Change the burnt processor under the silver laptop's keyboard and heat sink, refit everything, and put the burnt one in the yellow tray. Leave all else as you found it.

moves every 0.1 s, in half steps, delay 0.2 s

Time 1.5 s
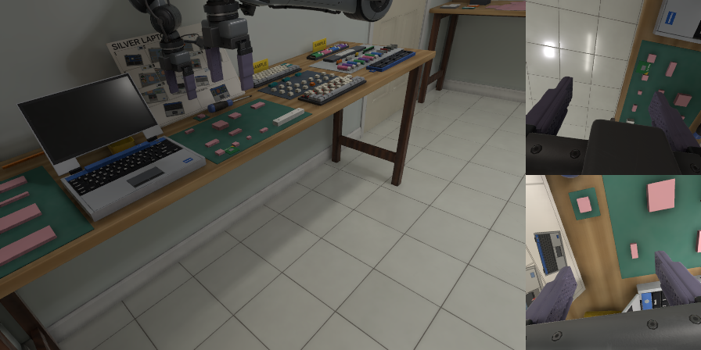C534 R432587498500600500570500429094e423492566 L480560430500600500430500571094e560526466

hold
B500503506
B500511520
B500521537
B501529551
B501533558
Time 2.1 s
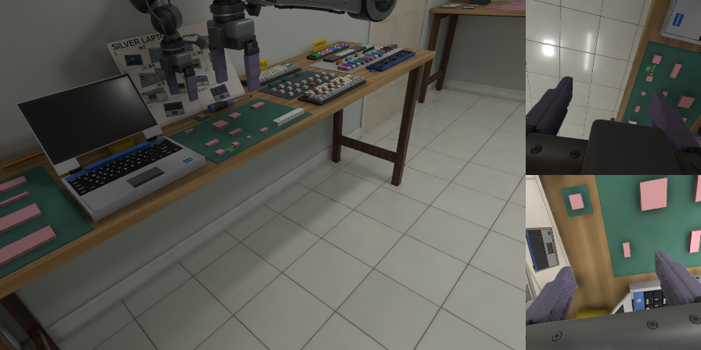C534 R434587492500600500573500432094e424492562 L485560426500600500427500568094e563526465

B501532557
B501528549
B501520536
B501509518
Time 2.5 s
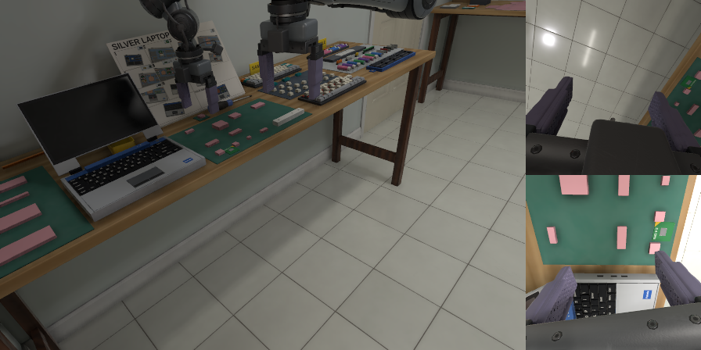C534 R453587462500600500584500445094e429492531 L514560407500600500416500555094e583526460

hold
hold
hold
hold
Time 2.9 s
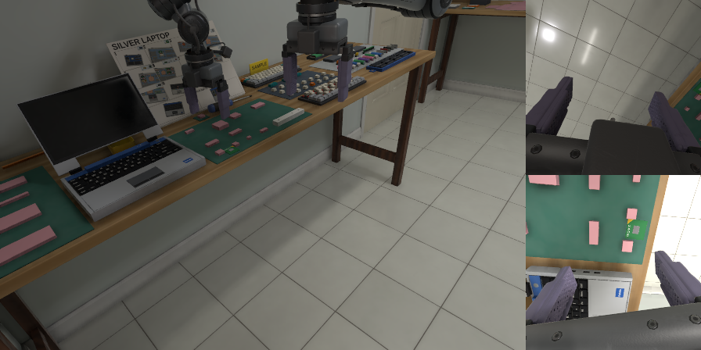C534 R458587456500600500586500450094e433492519 L522560403500600500414500550094e591527459

hold
hold
R477484493500468500494
R453468488500434500486
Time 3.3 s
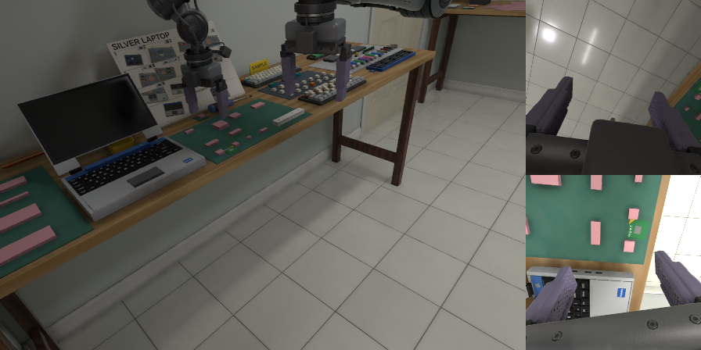C534 R458587456500600500586500449094e432492519 L522560403500600500414500551094e590526459

R436456484500416500500
R432454483500406500479
R430452481500402500500
R430452481500402500492
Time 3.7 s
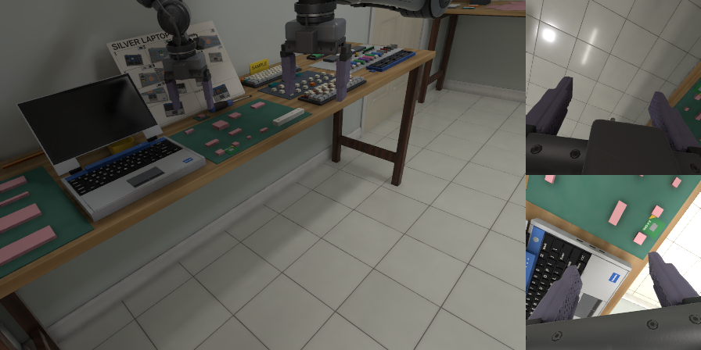C534 R448580453500600500600500498073e429486519 L522560403500600500414500551094e590526458

R430452481500400500500
R430452481500400500492e484452486
R430452481500402500500e486452484
R430452481500402502492e488452482
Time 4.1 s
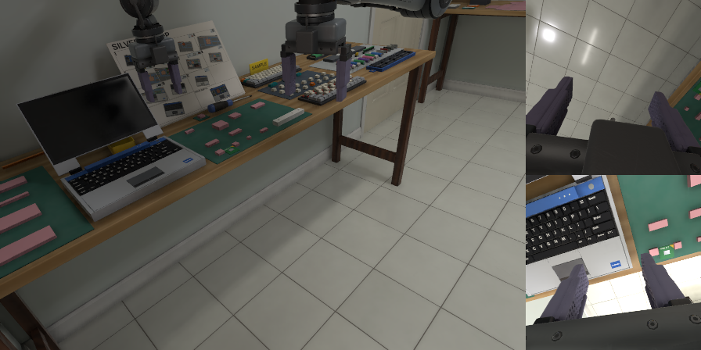C534 R432569448501600500573500568057e425477517 L522560403500600500414500551094e590527458

R432452481500400500500e491450479
R430452481500400500492
R430452481500402502500
R432452483500402500494
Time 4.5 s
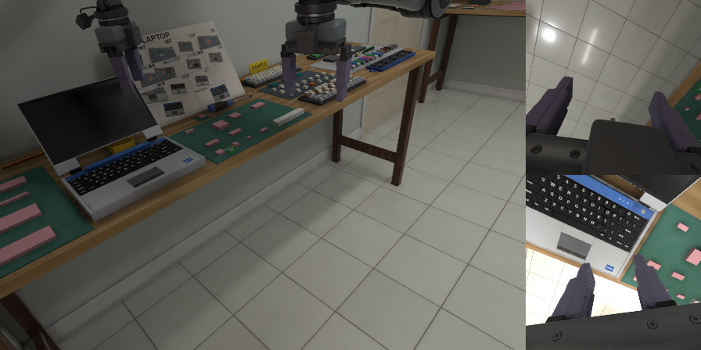C534 R417558444501600500506500600041e422465513 L522560403500600500414500550094e590527458

R439458484500410500500
R447464485500426500500e506452470
R471480492500456500500e503462478
R488492497e501484492
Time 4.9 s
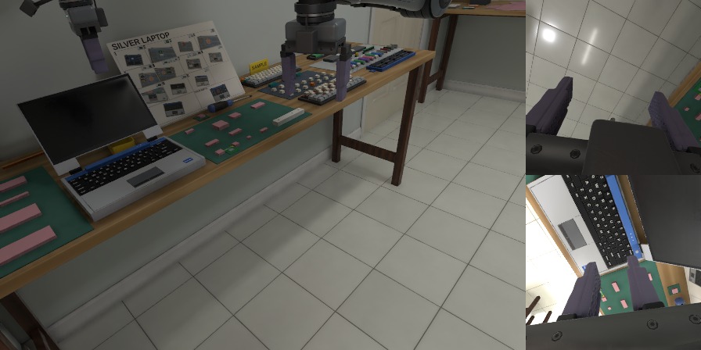C534 R402548440501600500440500580034e422457507 L522560403500600500414500551094e590527458

hold
hold
L498500500
L488500500498502502500
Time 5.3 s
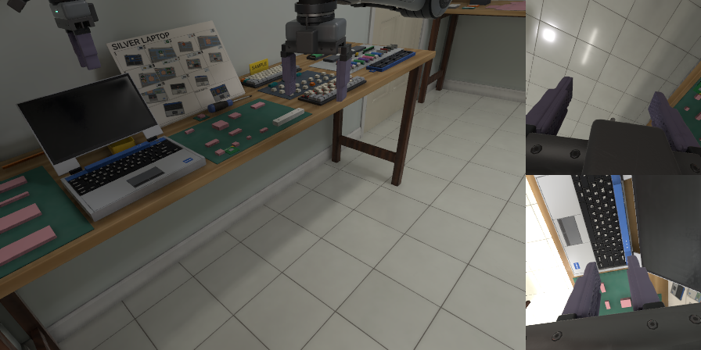C534 R399546439501600500430500572034e422452504 L522560403500600500414500550094e590527458

L460498499493506505500
L420494498486510512500
L379486501480516518500
L345480511473522523500
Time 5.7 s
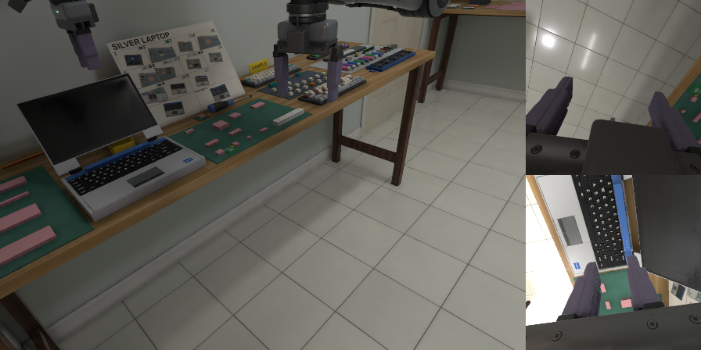C534 R400547439501600500431500572034e422452504 L516560403497600496415500553094e589526458

L322472524470528530500
L309466542469534534500e438466468
L309464560471538537500e436458464
L321466576475540537500e438454464
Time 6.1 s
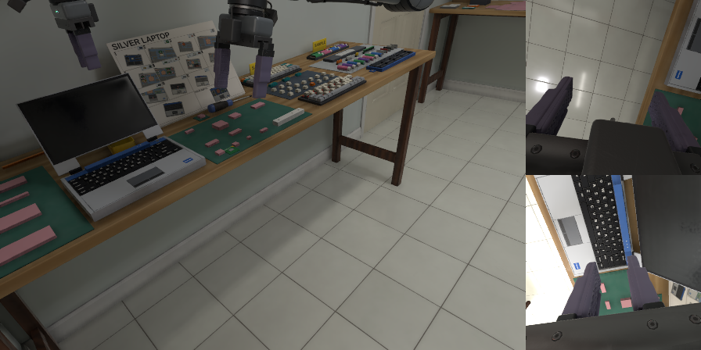C534 R400547439500600500431500572034e422452504 L480555406476595478427497568094e578521451

L342474585478540533500e440452468
L370484584482540528500e445452473
L397492578487538525500e453454476
L425500563490532519500e462458481
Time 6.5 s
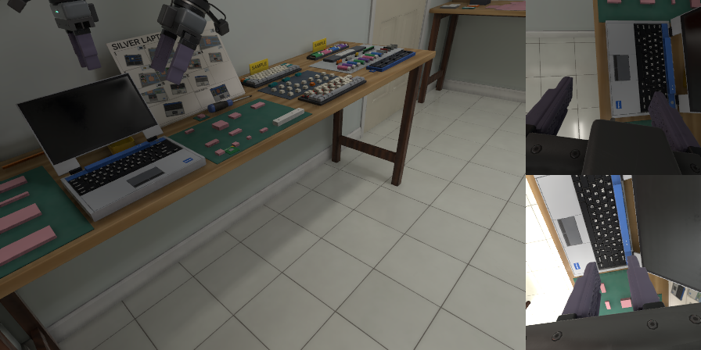C534 R400547439500600500431500572034e422452504 L443549422447580473451497587094e564511443

L450506546493526511500e472464484
L468506530497520508500e479474489
L484504516499512504500e489486493
L495502507
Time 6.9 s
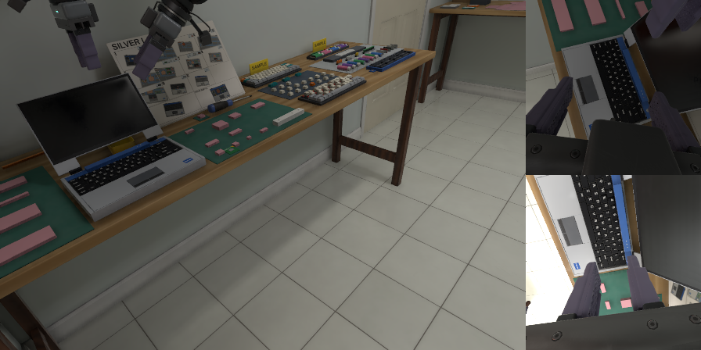C534 R400547439500600500431500572034e422452504 L428549434433571480472500596094e554501438

L500502502500502500500
L500500500
hold
hold
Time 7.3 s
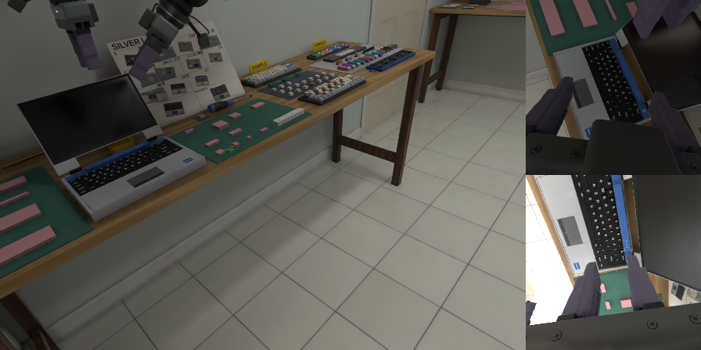C534 R400547439501600500431500572034e422452504 L426550436431571483476500597094e553499438

R500504500 L500504500
R500514500e500514500 L500514500e500514500
R500526500e500528502 L500526500e500528500
R502536500e500538502 L502536500e500538500
R500544500e500542500 L500542500e500540500
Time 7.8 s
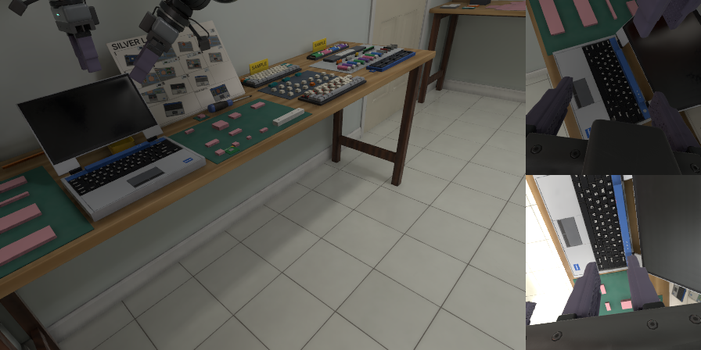C534 R399549439500600500431500572034e423454504 L426552436431571483476500597094e553500438

R500552500e500546498 L500552500e500542502
R500546500e500544500 L500548500e500542502
R500540500e500540500 L500540500e500540500
R500538500e500538500 L498536500e500540500
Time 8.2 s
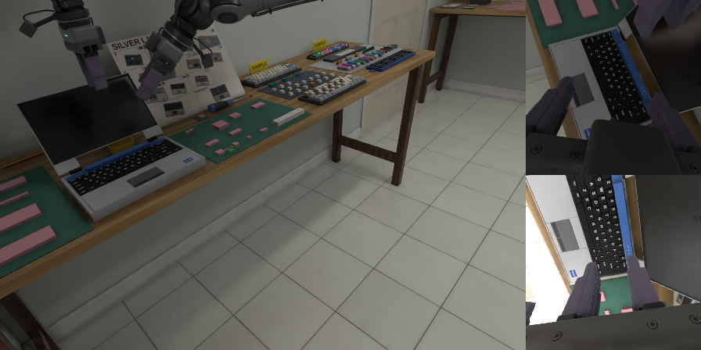C534 R400559439501600500431500572034e423463504 L426563436432571483476500597094e553509438

R500540500e500540500 L500540500e500540500
R500540500e500540500 L500542500e500540500
R500542500e500540500 L500542500e500540500
R500538498e500538502 L500536500e500540500
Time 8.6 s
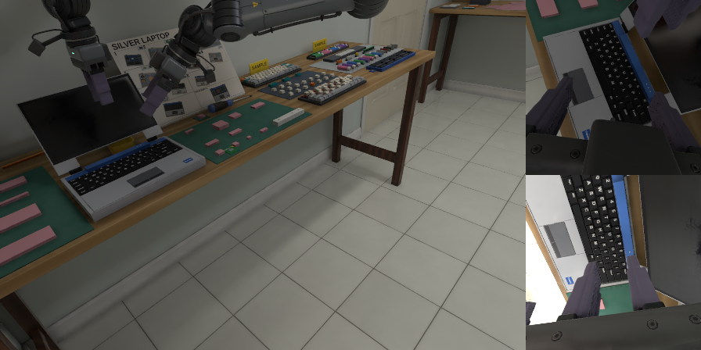C534 R400568439501600500431500572034e423472504 L426571436431571483476500597094e553518438

R500536500e500538502 L500536500e500540500
R500538500e500540502 L500540500e500540500
R500542500e500542500 L500542500e500540500
R500542500e500540500 L500540500e500540500
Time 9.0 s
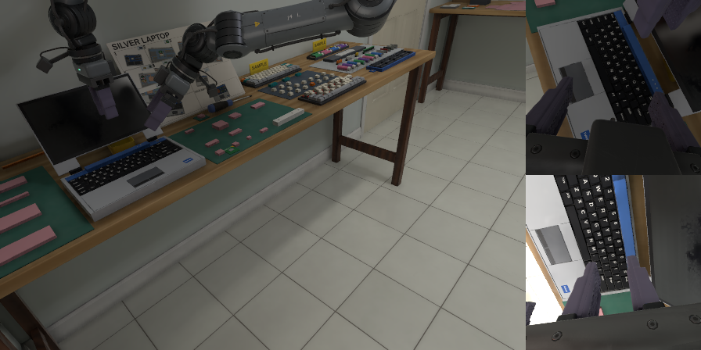C534 R400577439500600500431500572034e423481504 L426580435431571483476500597094e553527438

R500538500e500538500 L500538500e500540500
R500536500e500538502 L500536500e500540500
R500536500e500538502 L500538500e500540500
R500534500e500536502 L500534500e500538498
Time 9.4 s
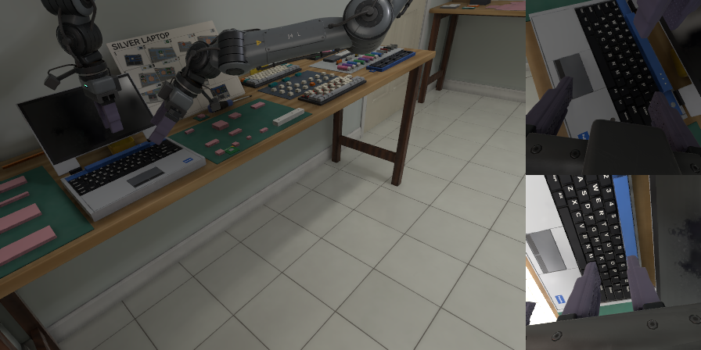C534 R400586439501600500431500572034e423490503 L426589436431571483476500597094e553536438

R500524500e498530502 L500524500e501534496
R500512500 L500510500e500518498
hold
hold
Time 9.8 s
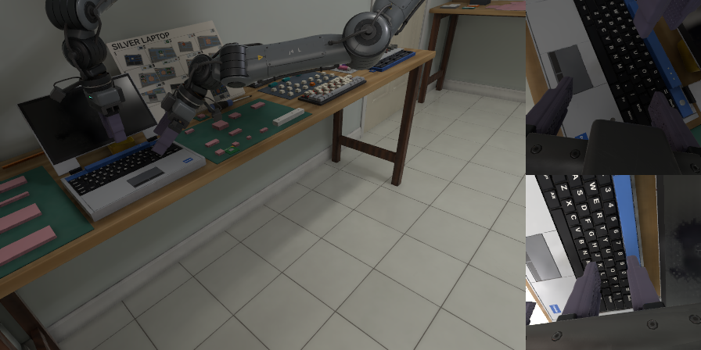C534 R400593439501600500431500572034e422498504 L426596436431571483476500597094e553545438

R500502500
hold
L500502500500500500481
R491514505 L498506500
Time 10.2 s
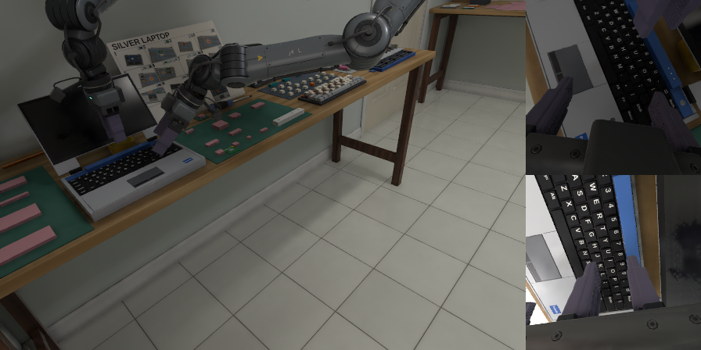C534 R400592439501600500431500572034e422498504 L426595436431571483476500597094e553545438

R482534516500498502500 L498512500500500500462
R477546521 L500514500
R475550519 L500516502500500500460
R484548512 L498516500
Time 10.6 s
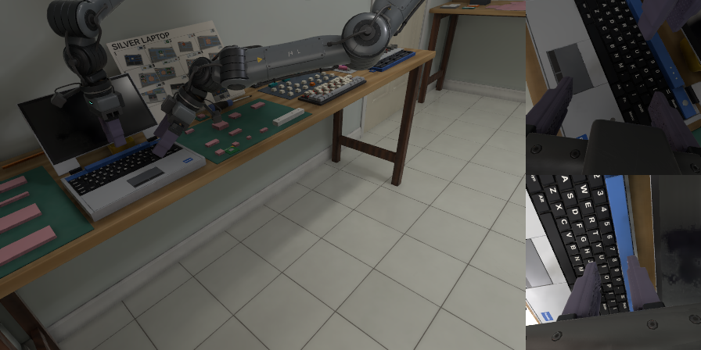C534 R397597441500600500430500571034e423500504 L426597435431571483476500597094e553545438

R493542505 L498516500
R498528502 L500518500
R500512502 L500518500498498500460
L498518500498498500460
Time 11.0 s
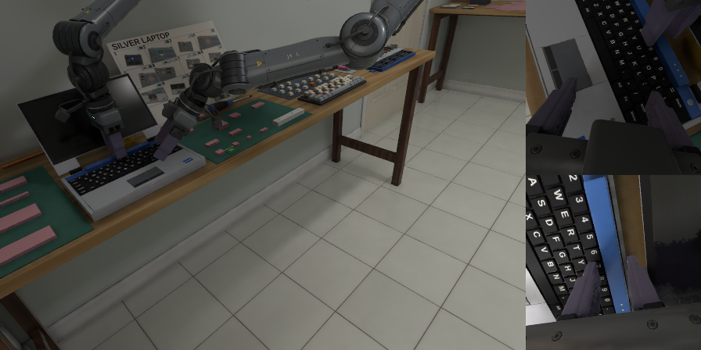C534 R394607444500600500430500571034e424505503 L426601436432571483476500597079e552545439

L498518500500500500460
L500520500500500500460
L504524501500500500472
L506524503
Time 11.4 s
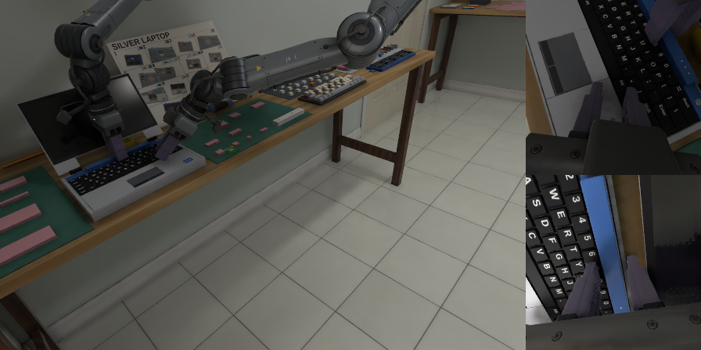C534 R394608444500600500430500571034e424506503 L426605435432571482475500597021e551545441

R500500500500500500476 L510532499
L512536498
L516538498
hold
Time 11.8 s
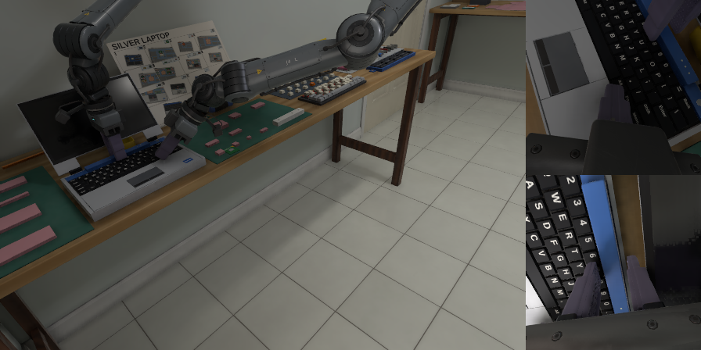C534 R393607443499600500430500571034e424506503 L425606436430569482475500597000e551546442

hold
hold
hold
hold
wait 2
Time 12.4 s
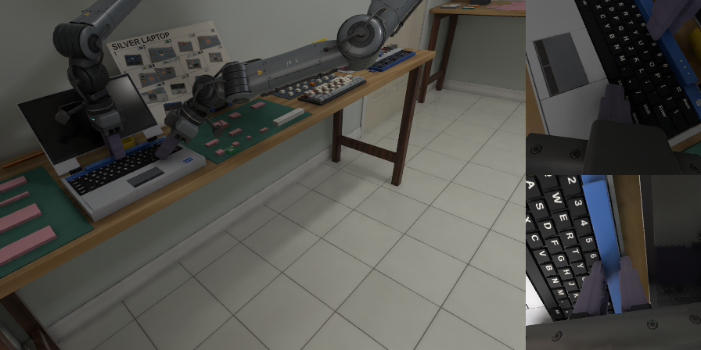C534 R394607443500600500430500571019e424506503 L425606436429568482475500597000e552547442

R505504507
R507504509
hold
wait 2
R507502509
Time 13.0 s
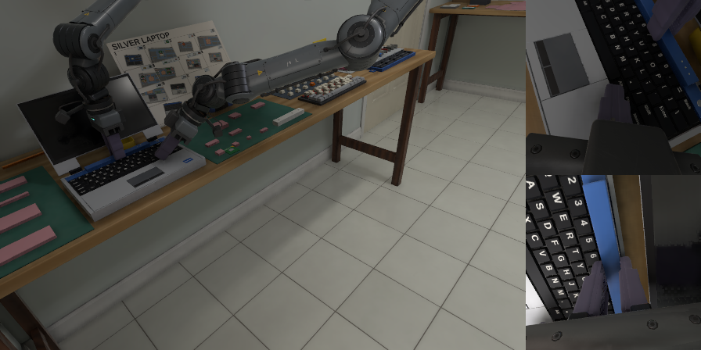C534 R394607443500600500430500571019e424506503 L425606436429568482475500597000e552547442

R507500509
R507496509
R507492509
R507488509
R507482509
R507484507
R508486503
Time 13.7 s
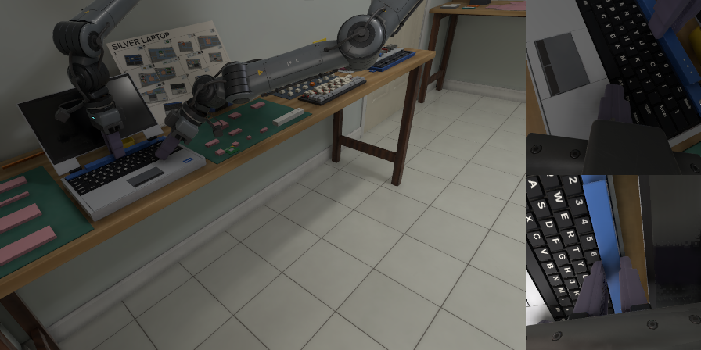C534 R394606444499600500430500571019e423506504 L425606436429568482475500597000e552547442

R510478497
R511474495
R508484497
hold
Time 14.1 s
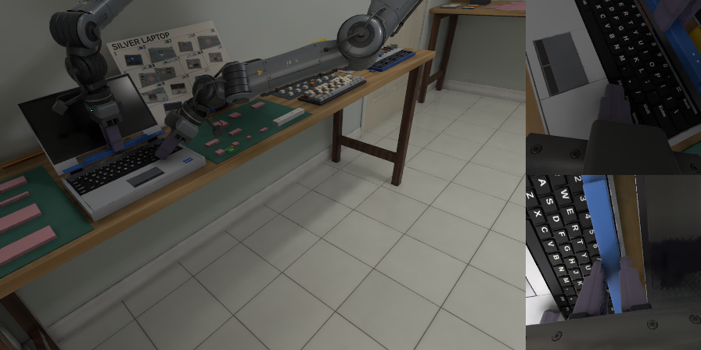C534 R394601443499600500430500571019e423503505 L425606436429568482475500597000e552547442

hold
R506502503
hold
R519502512
R540502531
